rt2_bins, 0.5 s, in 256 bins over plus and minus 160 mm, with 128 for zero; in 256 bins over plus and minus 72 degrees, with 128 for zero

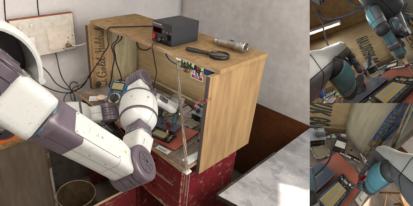R 735 -18 855, 8 1 -100, 56 -83 3, 0, tips 21 44 153, 24 70 155, 9 56 79. L 791 98 827, 69 -31 -65, -65 11 -75, 0, tips 24 -45 133, 27 -72 136, 9 -54 92. Base. Camera -74 -853 1592, 58 66 -47, 76 -65 3

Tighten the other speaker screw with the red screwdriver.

0 129 129 134 129 128 131 255 128 128 128 128 128 128 128 128 128 128 128 128 128 128 128 255 128 128 128 128 128 128 128 128 128 128 128 128
